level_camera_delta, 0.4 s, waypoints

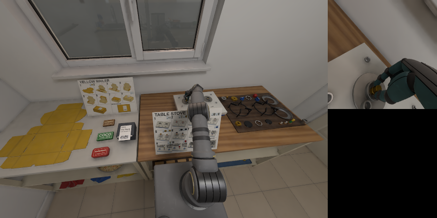R 201 664 699, 0 100 0, -15 0 99, 0, tips 6 29 104, 19 45 105, 5 38 58. Base. Head -6 49. Camera 753, 0 75 66, 100 0 0

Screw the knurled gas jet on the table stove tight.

R501499501500500500499t511511496i496491496m500500499 B500500500
